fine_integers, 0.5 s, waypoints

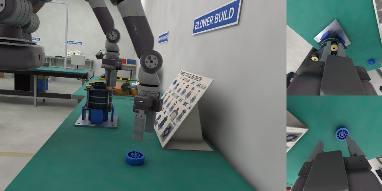R 455 -369 86, -1 0 -100, -71 -70 0, 77. L 441 43 174, 0 0 -100, 44 -90 0, 23. Base. Camera 188 -964 326, 38 91 -18, 92 -37 9
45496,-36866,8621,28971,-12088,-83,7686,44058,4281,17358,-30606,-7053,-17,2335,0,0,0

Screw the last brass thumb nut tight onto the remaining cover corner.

45511,-36870,8614,28973,-12089,-84,7686,44110,4270,17271,-29433,10962,1,0,0,-7,3
